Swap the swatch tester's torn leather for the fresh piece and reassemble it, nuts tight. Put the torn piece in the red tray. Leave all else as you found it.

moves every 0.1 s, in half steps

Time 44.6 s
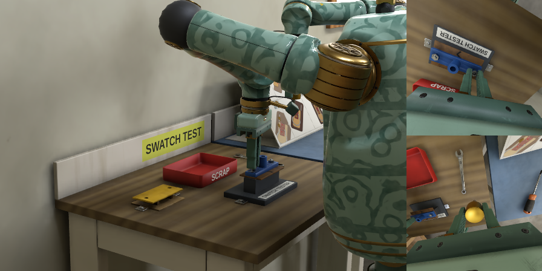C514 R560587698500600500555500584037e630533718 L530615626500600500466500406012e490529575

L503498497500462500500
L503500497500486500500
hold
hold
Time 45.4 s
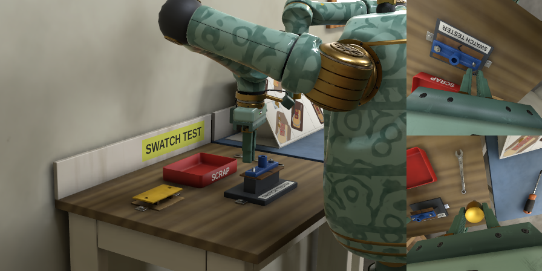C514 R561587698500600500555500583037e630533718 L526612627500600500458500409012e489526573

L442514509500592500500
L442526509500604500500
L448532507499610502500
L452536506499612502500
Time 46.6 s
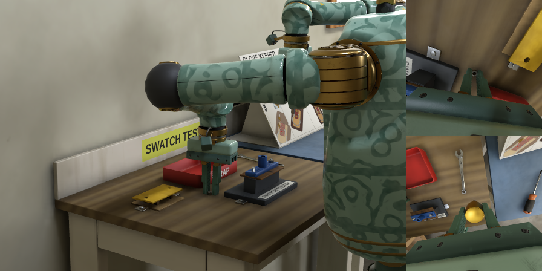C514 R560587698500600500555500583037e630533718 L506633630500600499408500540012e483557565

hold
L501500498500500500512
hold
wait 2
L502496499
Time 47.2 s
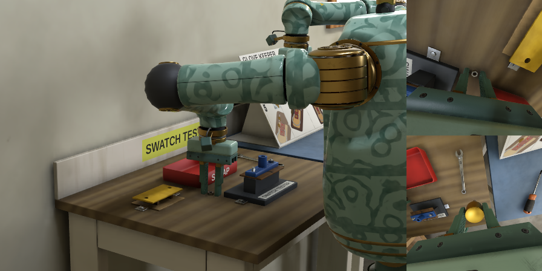C514 R560587698500600500555500583037e630533718 L506633630500600499408500540024e483557565

L500484500
L502466501500506500500
L514448504500532500500
L526436509500562500500
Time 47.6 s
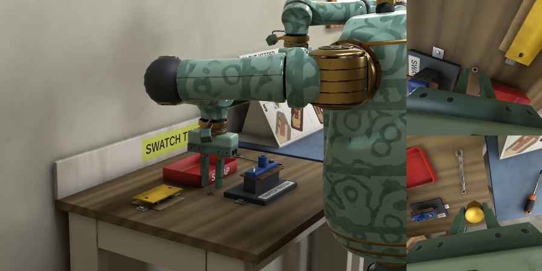C514 R560587698500600500555500583037e630533718 L507627631500600499412500548024e483554565

L535440513500586500500
L537450514500600500500
L542458515498610501500
L544462516498610501500e510510528
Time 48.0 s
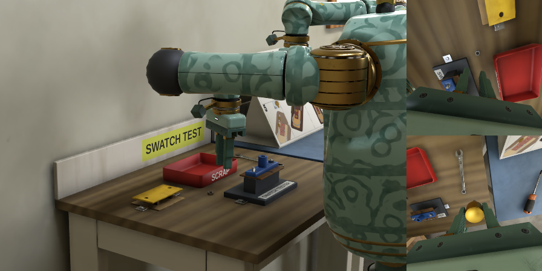C514 R560587698500600500555500583037e630533718 L515616633500600500464500593024e484551569

L547468518499610498500
L549472517499610498500
L549474519500610500500
L552478520500608500500
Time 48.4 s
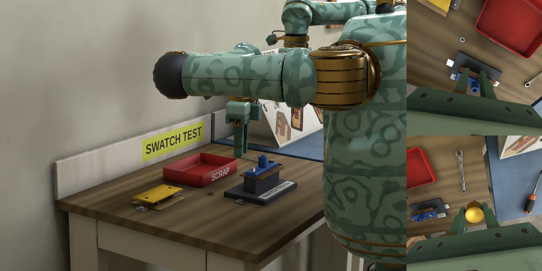C514 R560587698500600500555500583037e630533718 L524610637500600500543500590024e487553575

L554482520498608501500
L556488521500610500500
L558500520500610500500e533540542
L556512521500602500500e537550539
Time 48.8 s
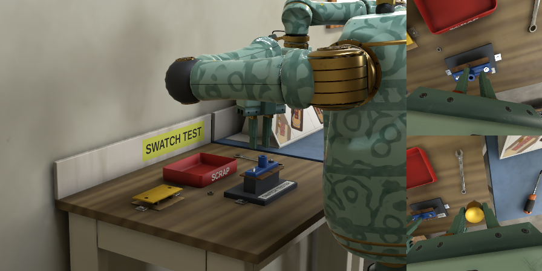C514 R560587698500600500555500583037e630533718 L536608642500600499594500533024e493559584

L544530516500576500500
L528544511500546500500
L514542504500522500500
L504530499
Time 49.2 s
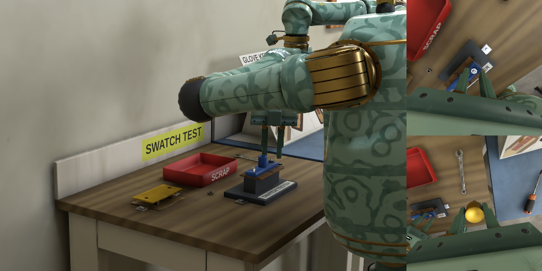C514 R560587698500600500555500583037e630533718 L543615645500600499600500493024e499568588

L501516498
hold
hold
hold
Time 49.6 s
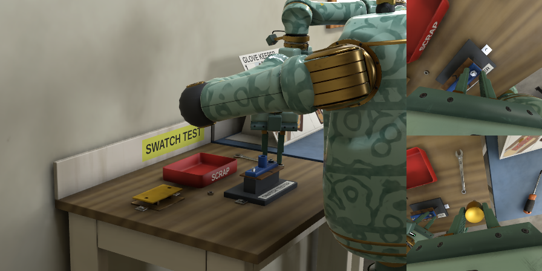C514 R560587698500600500555500583037e630533718 L543617644500600499600500493024e499570588

L500498500500500500476
L498496501500498500500
L504496499501490498500
L502496499502478499500
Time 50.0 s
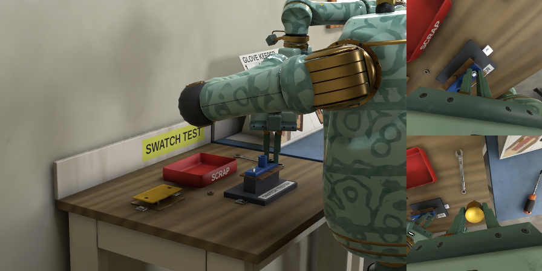C514 R560587698500600500555500583037e630533718 L542617644500600500600500498012e499570588

L502496499500450500500
L502496499500420500500
L502496499502400499500e492472502
L502496499502392499500
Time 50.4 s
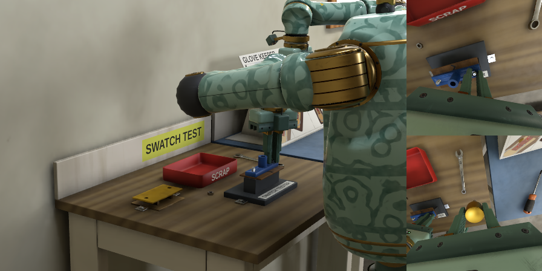C514 R560587698500600500555500583037e630533718 L543617644500600499584500554012e497565588

L500496500501390502500
L499496498501388502500
L499496498501388502500e497464503
L499496498501388502500
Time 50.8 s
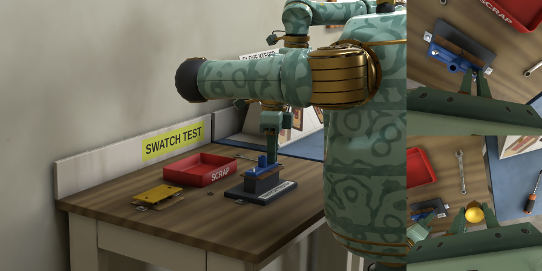C514 R560587698500600500555500583037e630533718 L543617645500600499518501598012e496558589

L499496498501388502500
L499494496501388502500
L499494496501388502500
L499494496501388502500
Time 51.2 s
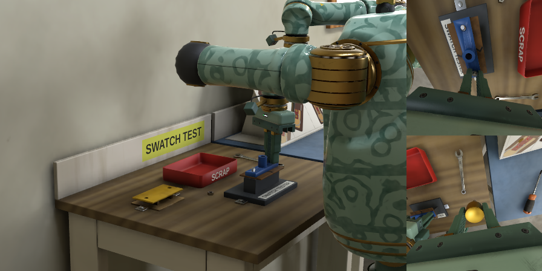C514 R560587698500600500555500583037e630533718 L543617645500600499441500580012e497550590

L500494494500388500500e503464503
L500494494500386500500
L500494494500388500500
L502494493500388500500
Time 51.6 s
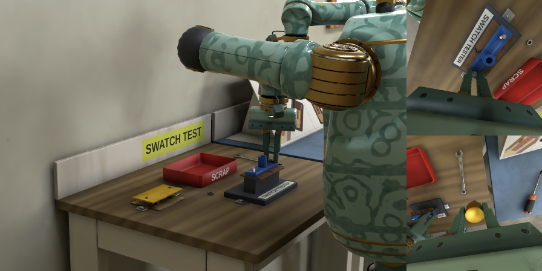C514 R560587698500600500555500583037e630533718 L542617645500600500401500511012e498542591

L502494493500388500500
L504494493500388500500
L504494493500388500500
L507494494500388500500
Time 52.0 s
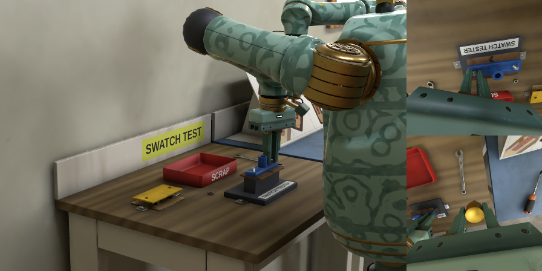C514 R560587698500600500555500583037e630533718 L542617645500600500424500435012e501533593

L507494494500388500500
L507494494499390498500
L507494496499408498500
L507494496499430498500
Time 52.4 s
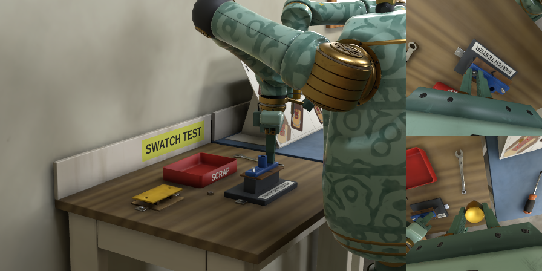C514 R560587698500600500555500584037e630533718 L542617645499600499486499401012e505525595

L507494496500462500500
hold
L508494498499498498500
hold
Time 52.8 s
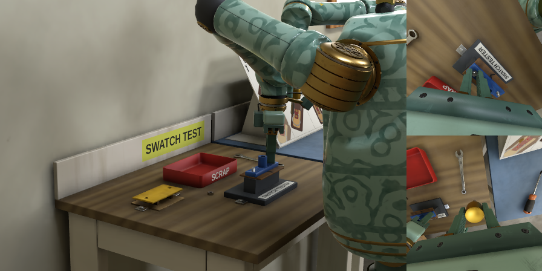C514 R560587698500600500555500583037e630533718 L542617645499600499498499400012e507523595

hold
L508494498499512498510
L505494496499526498509
L503496497500554500500
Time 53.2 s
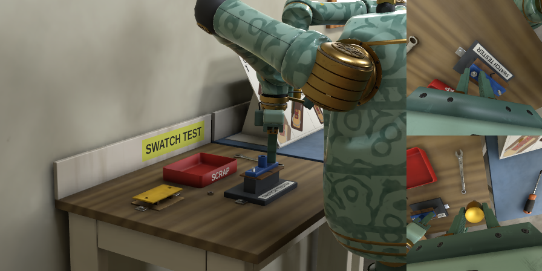C514 R561587698500600500555500583037e630533718 L542617644500600499486499401021e506524595

L499500498500582500500
L499500498499602498500
L499500498500610500500
L501500498498614501500e479548492
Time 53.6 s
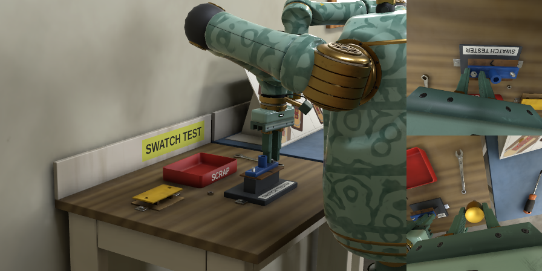C514 R560587698500600500555500583037e630533718 L542617644500600500423500437021e501531593

L502500499498612501500
L500500500500614500500
L499500498500614500500
L501500498498614501500
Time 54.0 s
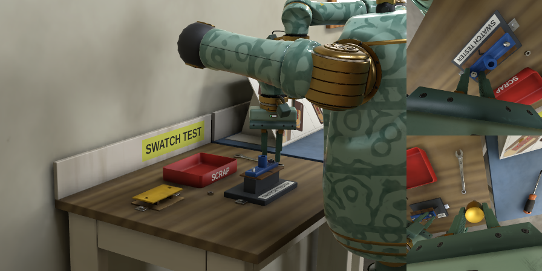C514 R560587698500600500555500583037e630533718 L542617644500600499401500515021e498540591

L502500499500614500500
L500498500500612500500
L499498498501612502500
L501500498501614502500e496542495
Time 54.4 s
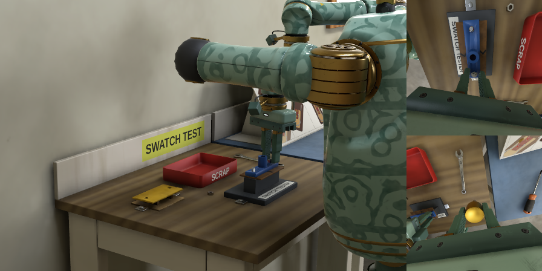C514 R560587698500600500555500583037e630533718 L542617644500600500444500583021e496548590

L501500498500614500500
L500500500498614501500
L500500500498614501500
L502500499500614500500
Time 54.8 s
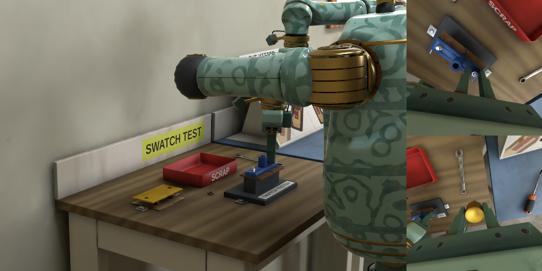C514 R560587698500600500555500583037e630533718 L542617644500600499523501597021e496556589

L501500498500612500500e502540493
L499500498500614500500
L499500498500614500500
L499498498500614500500
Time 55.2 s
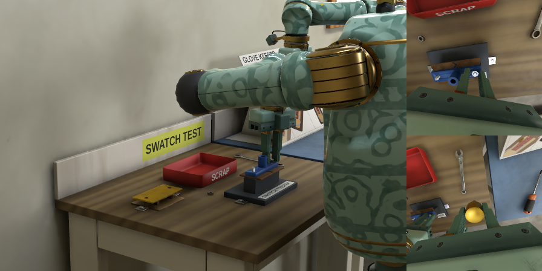C514 R560587698500600500555500583037e630533718 L542617644500600499587500548021e497564588

L502498499500614500500e510540497
L502500499500614500500
L501500498500608500500
L499500498500594500500
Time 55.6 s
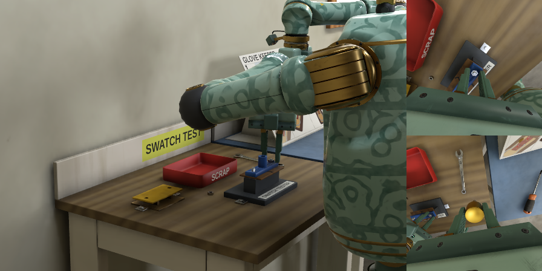C514 R560587698500600500555500583037e630533718 L542617644500600500596500471021e499572587

L502500499500572500500
L502500499500540500500
L502500499501514502500
L499498498
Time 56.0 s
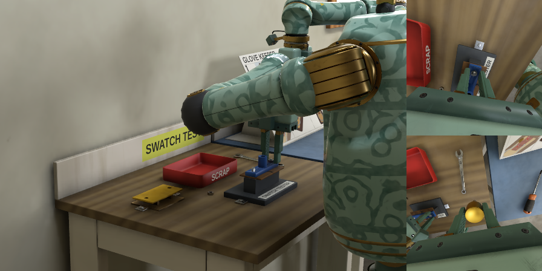C514 R560587698500600500555500583037e630533718 L542617644500600500585500448021e500574587

L499498498500500500500
hold
hold
L502500499500490500479e502504501
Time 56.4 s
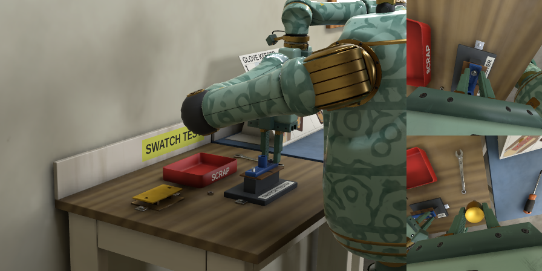C514 R560587698500600500555500583037e630533718 L542617644500600500585500448021e500574587

L502498499500476500500
L502498499500448500500
L502498499500420500500
L502498499500400500500
